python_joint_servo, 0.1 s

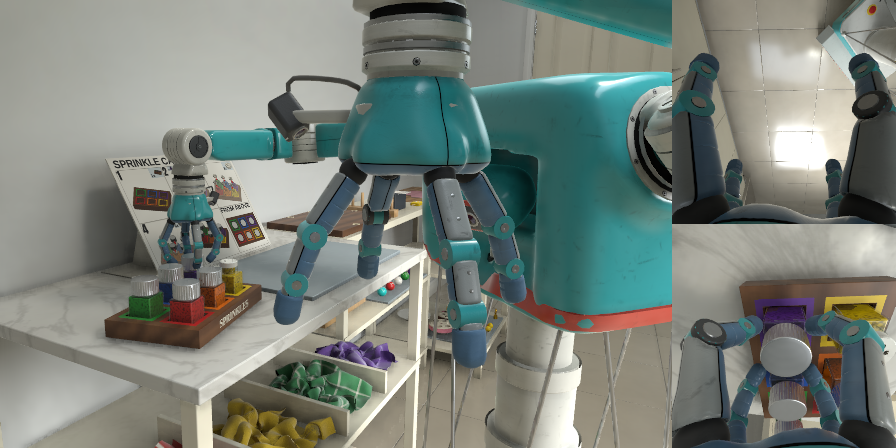R joints 66 62 -59 85 85 -90 -67, 522 -351 87, 0 0 -100, -22 97 0, 54, tips 0 -33 123, 33 0 123, 0 34 123, -34 0 123. L joints 58 79 -29 113 -80 111 -41, 393 371 236, 0 0 -100, 0 -100 0, 126, tips 0 73 123, 73 0 123, 0 -73 123, -73 0 123. Torso joints 405. Base. Camera 515 646 335, -27 -95 -18, -96 27 1
right.servo_j([1.152, 1.078, -1.027, 1.487, 1.475, -1.572, -1.173])
right.gripper.move(0.054)
right.move_thumb(0.000, -0.033, 0.123)
right.move_index(0.033, 0.000, 0.123)
right.move_middle(0.000, 0.034, 0.123)
right.move_ring(-0.034, 0.000, 0.123)
left.servo_j([1.012, 1.375, -0.508, 1.981, -1.399, 1.936, -0.712])
left.gripper.move(0.126)
left.move_thumb(0.000, 0.073, 0.123)
left.move_index(0.073, 0.000, 0.123)
left.move_middle(0.000, -0.073, 0.123)
left.move_ring(-0.073, 0.000, 0.123)
torso.move(0.405)
base.move(0.000, 0.000, 0.000)

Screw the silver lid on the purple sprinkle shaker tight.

right.servo_j([1.154, 1.074, -1.028, 1.484, 1.475, -1.574, -1.174])
right.gripper.move(0.052)
right.move_thumb(0.000, -0.031, 0.123)
right.move_index(0.032, 0.000, 0.123)
right.move_middle(0.000, 0.033, 0.123)
right.move_ring(-0.032, 0.000, 0.123)
